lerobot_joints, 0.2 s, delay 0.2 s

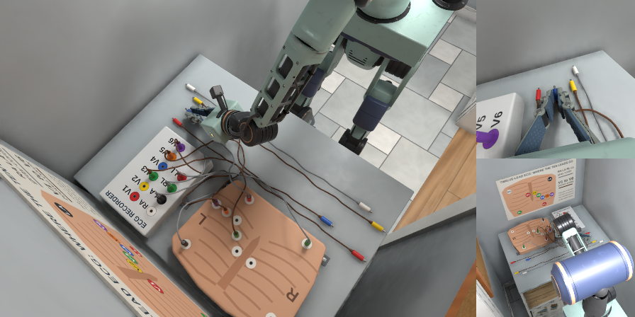R joints -5 57 -11 98 -67 50 -33, 525 -257 24, -1 -81 -58, -100 2 -1, 10. Torso joints 395. Base. Camera 800 171 828, -28 -28 -92, -61 79 -5
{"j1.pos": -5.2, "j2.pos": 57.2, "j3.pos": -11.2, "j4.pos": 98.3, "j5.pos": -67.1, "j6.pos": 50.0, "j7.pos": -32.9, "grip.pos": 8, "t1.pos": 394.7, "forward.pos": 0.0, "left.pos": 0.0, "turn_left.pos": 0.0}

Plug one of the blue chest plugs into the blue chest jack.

{"j1.pos": -5.2, "j2.pos": 57.3, "j3.pos": -11.3, "j4.pos": 98.3, "j5.pos": -67.2, "j6.pos": 49.9, "j7.pos": -32.8, "grip.pos": 15, "t1.pos": 394.6, "forward.pos": 0.1, "left.pos": 0.1, "turn_left.pos": 0.0}
